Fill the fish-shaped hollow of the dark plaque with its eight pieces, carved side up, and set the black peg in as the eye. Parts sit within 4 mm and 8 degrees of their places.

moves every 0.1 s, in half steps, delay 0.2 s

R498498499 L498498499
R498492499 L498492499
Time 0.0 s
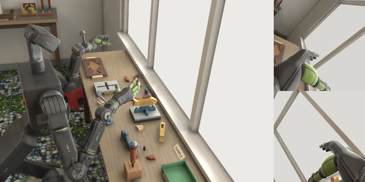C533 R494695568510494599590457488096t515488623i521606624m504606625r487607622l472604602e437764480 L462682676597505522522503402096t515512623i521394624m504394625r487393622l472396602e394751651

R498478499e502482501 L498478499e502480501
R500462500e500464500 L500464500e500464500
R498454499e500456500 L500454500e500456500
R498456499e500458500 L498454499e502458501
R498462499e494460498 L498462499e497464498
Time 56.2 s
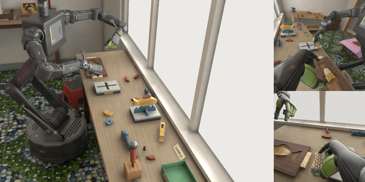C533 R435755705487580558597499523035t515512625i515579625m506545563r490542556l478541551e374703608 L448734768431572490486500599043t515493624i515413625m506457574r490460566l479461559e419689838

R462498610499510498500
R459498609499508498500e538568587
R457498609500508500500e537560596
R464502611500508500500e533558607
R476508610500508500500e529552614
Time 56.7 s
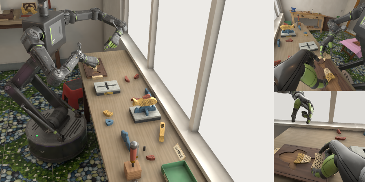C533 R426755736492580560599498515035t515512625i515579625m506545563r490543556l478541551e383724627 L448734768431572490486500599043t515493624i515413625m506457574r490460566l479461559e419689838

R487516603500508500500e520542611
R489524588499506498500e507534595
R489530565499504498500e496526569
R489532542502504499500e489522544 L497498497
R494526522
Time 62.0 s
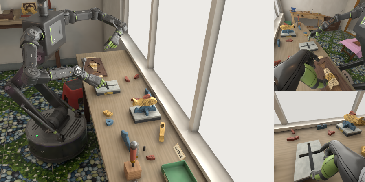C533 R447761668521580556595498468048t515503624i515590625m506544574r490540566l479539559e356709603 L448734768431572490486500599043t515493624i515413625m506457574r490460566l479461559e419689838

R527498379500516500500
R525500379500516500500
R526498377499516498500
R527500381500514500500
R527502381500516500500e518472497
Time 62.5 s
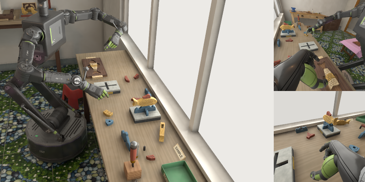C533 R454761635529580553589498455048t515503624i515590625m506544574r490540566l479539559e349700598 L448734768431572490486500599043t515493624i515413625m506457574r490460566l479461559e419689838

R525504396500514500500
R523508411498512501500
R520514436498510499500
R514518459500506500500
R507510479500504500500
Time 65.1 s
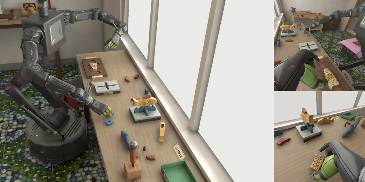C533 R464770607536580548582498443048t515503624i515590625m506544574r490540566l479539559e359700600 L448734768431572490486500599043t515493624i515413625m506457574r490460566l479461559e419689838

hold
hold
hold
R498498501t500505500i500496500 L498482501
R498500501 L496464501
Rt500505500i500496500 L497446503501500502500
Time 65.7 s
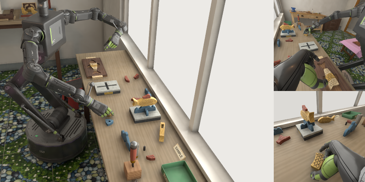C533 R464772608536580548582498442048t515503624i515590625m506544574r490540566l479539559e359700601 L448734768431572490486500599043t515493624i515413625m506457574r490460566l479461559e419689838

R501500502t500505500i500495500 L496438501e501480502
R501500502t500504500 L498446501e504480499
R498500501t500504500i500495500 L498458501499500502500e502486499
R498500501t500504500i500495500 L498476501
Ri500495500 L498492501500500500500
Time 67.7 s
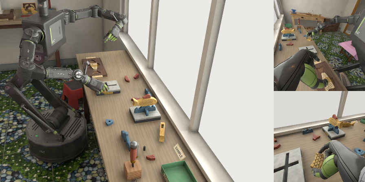C533 R454755647526580554591498460033t515514624i516579626m506544565r490540558l479540553e353697598 L448719768430570490486500599043t515493624i515413625m506457574r490460566l479461559e419684839

R467498615500480500500e538526519
R467498613500480500500t502516498r500501499l500501499e546526523
R467498613500482500500e549532528
R467498615502482499500e551538536
R467496613502482499500r500502499e555538543
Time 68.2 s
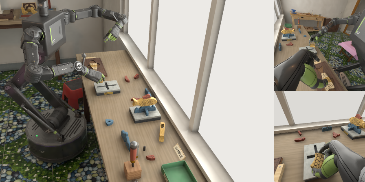C533 R444755682515580558598498478033t515514624i516579626m506545563r490541557l478542551e361705603 L448719768430570490486500599043t515493624i515413625m506457574r490460566l479461559e419684839

R466498611500484500500e557538549
R463498614500482500500e559540556
R462496612500482500500e557538563
R460498611500482500500e556538570
R460498611500484500500e554536576
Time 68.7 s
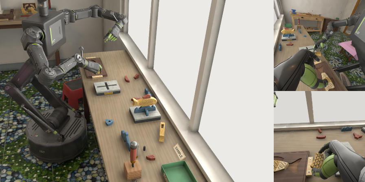C533 R435755713505580560600498494033t515514624i516579626m506545563r490543556l478542551e376716615 L448719768430570490486500599043t515493624i515413625m506457574r490460566l479461559e419684839

R460500611500484500500e552534583
R467498613502482499500e550526590 L498496499
R470500612502482499500e544522594
R474506611499482498500e539518597
R478512610499484498500e531514597
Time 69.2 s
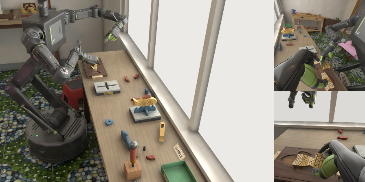C533 R425755745495580560599498511033t515514624i516579626m506545563r490543556l478542551e391725637 L448719768430570490486500599043t515493624i515413625m506457574r490460566l479461559e419685839

R480520595500486500500e519514584
R481526576502488499500e508514568
R487532549502492499500
R491528527502496499500
R495518512500498500500
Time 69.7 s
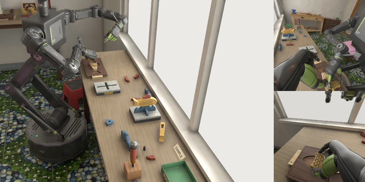C533 R419760772486580558597498525033t516514624i516579626m506545563r490543556l478542551e398730661 L448719768430570490486500599043t515493624i515413625m506457574r490460566l479461559e419684839

R497504503
hold
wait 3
R499498496
hold
R497498497 L497496497
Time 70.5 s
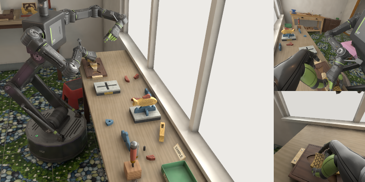C533 R418764776485580558596498527033t516514624i516579626m506545563r490543556l478542551e397732664 L448719768430570490486500599043t515493624i515413625m506457574r490460566l479461559e419684839

hold
hold
R508500500499500498500 L498498499
R517502502498500499500
R515500502498500499500
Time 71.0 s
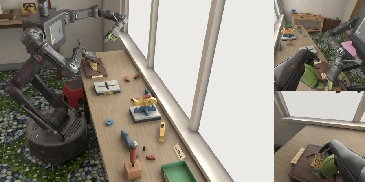C533 R418765776485580558596498527033t516514624i516579626m506545563r490543556l478542551e397732664 L448719768430570490486500599043t515493624i515413625m506457574r490460566l479461559e419684839

R511502501e496506507
R504502501e489514507
R498504501e487516506
R499508498e490512503
R499514496
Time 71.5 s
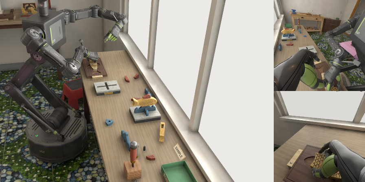C533 R421766777486581557596498527033t516514624i516579626m506545563r490543556l478542551e397732665 L448719768430570490486500599043t515493624i515413625m506457574r490460566l479461559e419684839

R499516496
R497512497
R498510499
R498510499
R498506499
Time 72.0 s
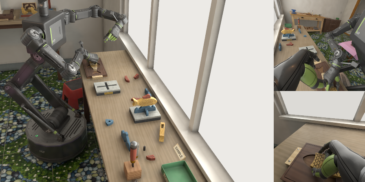C533 R422770776486581557596498527033t516514624i516579626m506545563r490543556l478542551e394735665 L448719768430570490486500599043t515493624i515413625m506457574r490460566l479461559e419684839

hold
hold
Rt500511499i500488499
R498498499t500504500i500496500
Rt500499500i500501500
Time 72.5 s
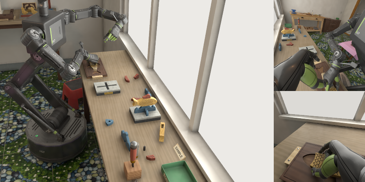C533 R422771776486581557596498527033t517514624i516579626m506545563r490543556l478542551e394735665 L448719768430570490486500599043t515493624i515413625m506457574r490460566l479461559e419684839

R498496501t500497500i501503500
R498490499t500495500i501505500
R498482499t499492500i500508500m500499505r500498504l500498503
R499472498t499494500m500499506l500499503
R499464496i499503500m500500507r500498507l501498506
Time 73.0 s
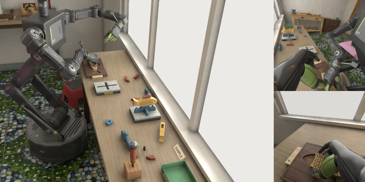C533 R421770776486581557596498527039t517510624i516584626m506545563r490543556l478542551e394735665 L448719768430570490486500599043t515493624i515413625m506457574r490460566l479461559e419685839

R501468475500504500500t499499500m500500506r500500504l501499503
R509476448500512500500t499500500m500500505r500500502e499492459
R511484420500518500500r500500502l500500502e487496439
R512488401500522500500m500500502e475500424
R514492386500526500500r500500502e462500415
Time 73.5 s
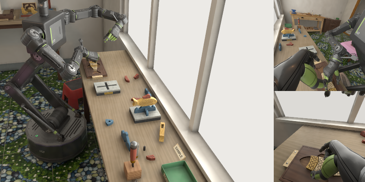C533 R423762769489581558598497521046t515505624i515588626m506544573r490541562l479540556e395733660 L448719768430570490486500599043t515493624i515413625m506457574r490460566l479461559e419685839

R515494380500528500500r500500502l500500502e455498411
R516498377500528500500e449492412
R521500378500528500500e448486415
R523498380500526500500r500499501l501499501e447480419
R525498379500526500500e444476424
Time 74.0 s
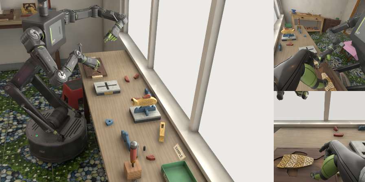C533 R428761737504581559600497496046t515505624i515588626m506544574r490541565l478540559e384732637 L448719768430570490486500599043t515493624i515413625m506457574r490460566l479461559e419684839

R527498379500528500500e444470430
R527498379500528500500e443466437
R525498379500528500500e443466443
R523500380500528500500e445464449
R523500380500528500500e446464455
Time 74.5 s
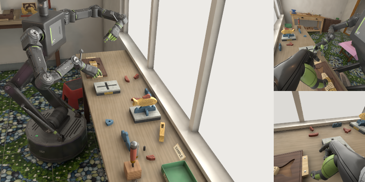C533 R436761703519580556596497471046t515505624i515588626m506544574r490540566l479539560e369725617 L448719768430570490486500599043t515493624i515413625m506457574r490460566l479461559e419684839

R523500380500528500500e450464462
R523498380500528500500e454464467
R523498380499528498500e459464472
R523498380499528498500
R523498378500528500500
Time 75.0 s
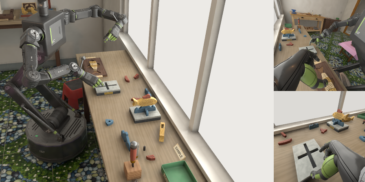C533 R444761670533580549585498447046t515505624i515588626m506544574r490540566l479539560e354715605 L448719768430570490486500599043t515493624i515413625m506457574r490460566l479461559e419684839

R523498378500528500500
R523498380500528500500
R524498382498528501500
R523498380498528501500e494482493
R524498382499528498500e501486496
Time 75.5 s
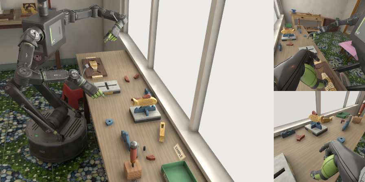C533 R450761636545580539568498426046t515505624i515588626m506544574r490540566l479539560e346707600 L447719768430570490486500599043t515493624i515413625m506457574r490460566l479461559e419684839

R523500380499528498500e506492498
R524500382500528500500e513498501
R524500384500528500500e519502503
R524506398498526501500e524508506
R522508415498522499500e531512508
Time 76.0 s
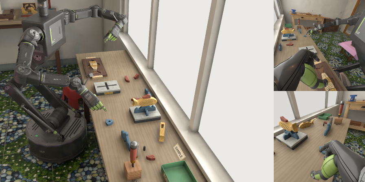C533 R458761603554580526546498411046t515505624i515588626m506544574r490540566l479539560e346704599 L447719768430570490486500599043t515493624i515413625m506457574r490460566l479461559e419684839

R520514438499516498500
R518514460500510500500
R509510479498506501500
hold
hold
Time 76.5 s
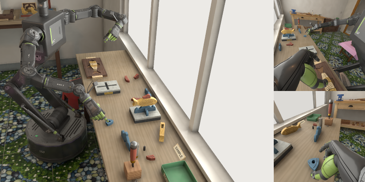C533 R463764584558580518533498406046t515505624i515588626m506544574r490540566l479539560e353707601 L448719768430570490486500599043t515493624i515413625m506457574r490460566l479461559e419684839

hold
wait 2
R499498502
R499498504
hold
hold
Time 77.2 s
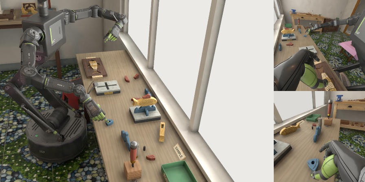C533 R463765584558580517532497405046t515505624i515588626m506544574r490540566l479539560e353707601 L448719768430570490486500599043t515493624i515413625m506457574r490460566l479461559e419684839

hold
R505508505t500504500i500497500
R513518509502500499500
R513522509t500504500i500497500
R508522506
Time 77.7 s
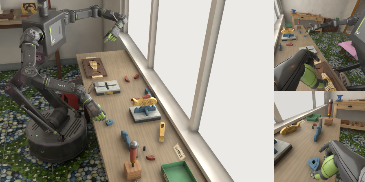C533 R464765584558580517532497405045t515506624i515588626m506544574r490540566l479539560e354708602 L447718768430570490486500599043t515493624i515413625m506457574r490460566l479461559e419684839

R505520503t500507500i500494500m500500498r500500498l500501498
R502514501t500502500i500499500m499500500r500500499l500500499 L498498501
Rt500507500i500493500m500500499r500500499l500500499
R498500501t500497500i500502500m500500501r500500501l500500501
hold
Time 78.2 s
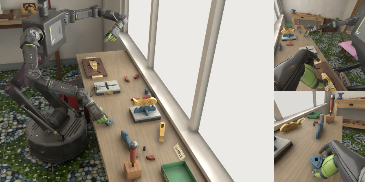C533 R467772586558580518532498405035t515513624i515582626m506544573r490540565l479539559e357712604 L448719768430570490486500599043t515493624i515413625m506457574r490460566l479461559e419684839

Rm500500501
Rt500505500i500496500
R499500502t500505500i500497500
R499502502t500505500i500496500
R498502501t500504500i500494500
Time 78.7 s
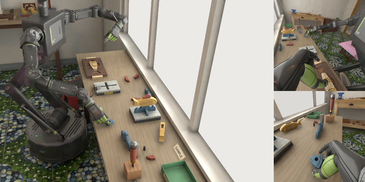C533 R467772586558580517532498405035t515513625i515581626m506544574r490540566l479539560e357712604 L448719768430570490486500599043t515493624i515413625m506457574r490460566l479461559e419684839

R498500501
R498500501t500503500i500494500
Rt500504500
R498500501t500503500i500495499
R497496503t500508499i501490498m500500498r500500498l500500498
R496478507t501513498i502485497m500500497r500500497
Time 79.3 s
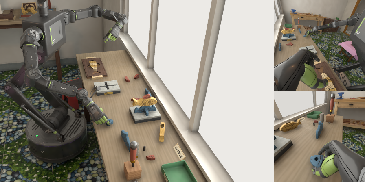C533 R467773586558580517532498405027t515517625i515575626m506544574r490540566l479539560e358713605 L448719768430570490486500599043t515493624i515413625m506457574r490460566l479461559e419684839

R495458518500496500500t501515497m500500497l501500497
R490450540500492500500t501516497i501485497m500500497r500500497
R483454565500486500500i501485497m500500497r500500497l501501498e479474485
R477464589501482502500t501514497i501486497m500500497l501500498
R473472605502478501500t500507499i501492499m500500497r500500497l500500498
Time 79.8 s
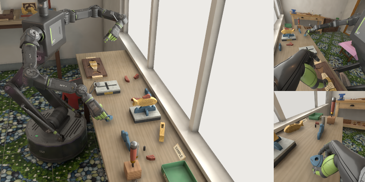C533 R466766591557580519534498406021t515521624i516571625m506544571r490540563l479539557e355710603 L448719768430570490486500599043t515493624i515413625m506457574r490460566l479461559e419684839

R470480616502476499500t499495503i499505503m500500506r500500505l500499504
R474486594502480499500t499495503i499505503
R487492545t499498502i499503502
R496498509t500504500i500497500
Rt500506500i500496500
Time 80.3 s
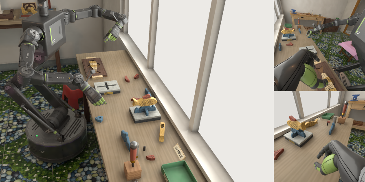C533 R459760616553580529550498413004t516532623i516559624m506543571r491540563l479539557e349707601 L448719768430570490486500599043t515493624i515413625m506457574r490460566l479461559e419684839

R498498501t500505500i500496500
Rt499504500i500496500
Rt499504500i500495500
Rt500504500i501495500
R499498498t501500500i500498500
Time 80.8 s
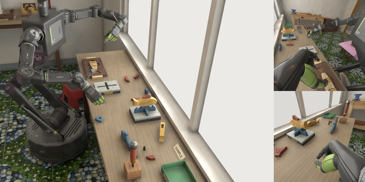C533 R458759619552580531552499415000t515536624i516557625m506544574r490540566l479539559e349707601 L448719768430570490486500599043t515493624i515413625m506457574r490460566l479461559e419684839

R495496489500496500500t501484500i499517500
R489494476500492500500t500472500i498529500
R486494464500488500500t500474500i499528500
R485494459501486502500
R484492457499486502500
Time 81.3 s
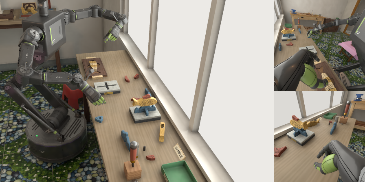C533 R458759617551580532554499416006t516532625i516561626m506544574r490540566l479539559e347705600 L448719768430570490486500599043t515493624i515413625m506457574r490460566l479461559e419684839

R484494457498486501500t500498500
R485496459500486500500
R486498458500486500500
R485500459499486502500
R485504459499486502500
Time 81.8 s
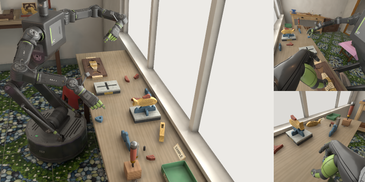C533 R454758606546581537564499423038t515510625i515583626m506544574r490540566l479539559e342699597 L448719768430570490486500599043t515493624i515413625m506457574r490460566l479461559e419684839

R485504461500488500500
R486504464500488500500
R487504468499488502500
R490504472498490501500
R492502479500492500500
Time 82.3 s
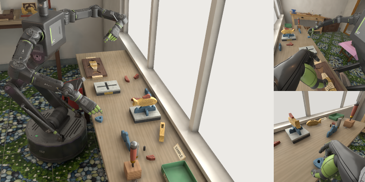C533 R450759595540581543573500432039t515510625i515583626m506544574r490540566l479539559e341695596 L448719768430570490486500599043t515493624i515413625m506457574r490460566l479461559e419684839

R492502486500494500500
R495500491
hold
hold
R506512507494494502500t500498500i500502500e519504501
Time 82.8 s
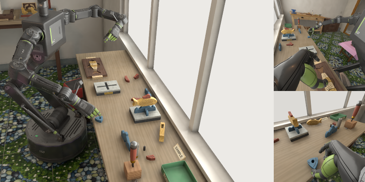C533 R448761589536582545578500438039t515510625i515583626m506544574r490540566l479539559e341696597 L448719768430570490486500599043t515493624i515413625m506457574r490460566l479461559e419684839

R513528511490490503500e530512504
R516538512490490503500
R511538509492492502500
R508530506
R503520503496498501500
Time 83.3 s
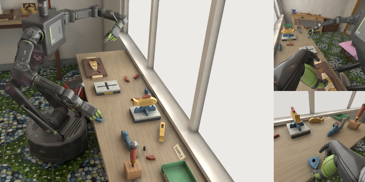C533 R450766590532584543582498443041t515508625i515585626m506544574r490540566l479539559e345698598 L448719768430570490486500599043t515493624i515413625m506457574r490460566l479461559e419684839

R501512502
hold
hold
hold
R499500502t500511500i500490500
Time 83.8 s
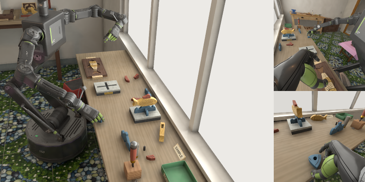C533 R451772591530586541583498445041t515508625i515585626m506544574r490540566l479539559e348702599 L448719768430570490486500599043t515493624i515413625m506457574r490460566l479461559e419684839

R499502502
R499504502t500511500i500490500
R498502501t500502499i500497499
R498502501t500505499i501494499m500500498r500500498l500501499
Rt500509498i501490498m500500497r500500497l500500497
R499500502t500510499m500500497
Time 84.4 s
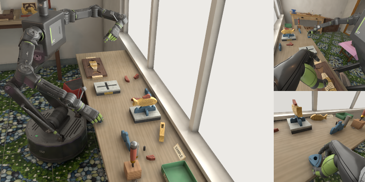C533 R451773591530586541583498445028t515517624i515577626m506544574r490540566l479539559e349702599 L448719768430570490486500599043t515493624i515413625m506457574r490460566l479461559e419684839

Rt501512498i501488498m500500497r500500497l501500497
Rm500500497r500500497
Rm500500497l501501498
Rm500500497r500500497l500500498
hold
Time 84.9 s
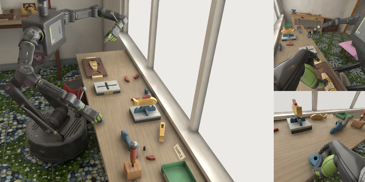C533 R451773591530586541583498445026t516519624i515575625m506544570r491540561l479539555e349702599 L448719768430570490486500599043t515493624i515413625m506457574r490460566l479461559e419684839

R501496502m500500497r500500497l500500498
R504494505
R509492510m500500497r499501498l500501498
R516490514
R520490521
R526490526m500501498r500502499l500501499
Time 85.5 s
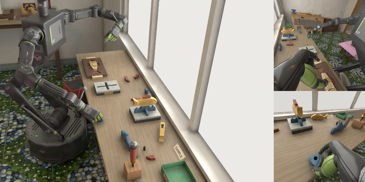C533 R452773592530586541583498445026t516519624i515575625m506544565r491540558l479540552e349702599 L448719768430570490486500599043t515493624i515413625m506457574r490460566l479461559e419684839

R529492529
R531492531
R528492528e528496505
R523492525e522494504
R517494518e520498505
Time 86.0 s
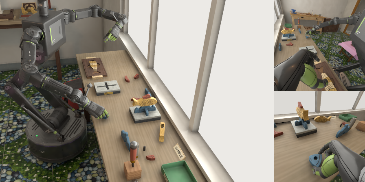C533 R460771599530586541583498445026t516519624i515575625m506545562r490542556l478541551e355702600 L448719768430570490486500599043t515493624i515413625m506457574r490460566l479461559e419684839

R512494513
R506496507
hold
hold
hold
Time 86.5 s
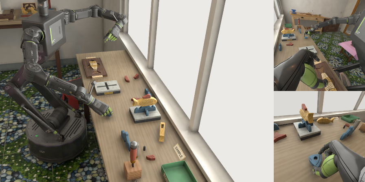C533 R465770603530586541583498445026t516519624i515575625m506545562r490542556l478541551e359701601 L448719768430570490486500599043t515493624i515413625m506457574r490460566l479461559e419684839

R494484510
R490468524
R485462544502498499500
R481464565
R474468586501498502500
R467472600
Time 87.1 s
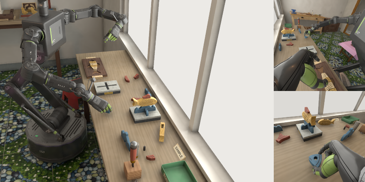C533 R463765608530586542583498445026t516519624i515575625m506545562r490542556l478541551e356698600 L448719768430570490486500599043t515493624i515413625m506457574r490460566l479461559e419684839

R466478609500498500500
R466484611502498499500
R467488613502498501500
R466490611e517518508
R465490613500496500500
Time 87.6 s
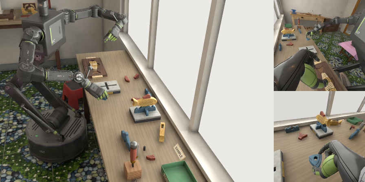C533 R455759635529586542584498446026t516519624i515575625m506545562r490542556l478541551e351701599 L448719768430570490486500599043t515493624i515413625m506457574r490460566l479461559e419684839

R462490612
R461490608502498501500
R464490605502498501500
R472492595501496502500e548532530
R479494581e548526530
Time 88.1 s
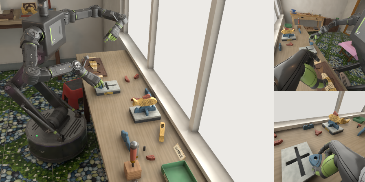C533 R446757666528586543585499447026t516519624i515575625m506545562r490542556l478541551e358708603 L448719768430570490486500599043t515493624i515413625m506457574r490460566l479461559e419684839

R484494562
R487496543
R491498521
hold
hold
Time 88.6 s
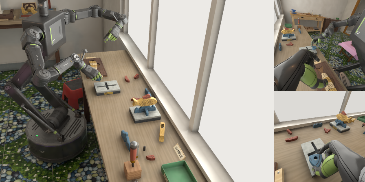C533 R441756686527586544586499449026t516519624i515575625m506545562r490542556l478541551e368716610 L448719768430570490486500599043t515493624i515413625m506457574r490460566l479461559e419684839

hold
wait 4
B499500503
B498501510
R498498499 B496503521
B493504532
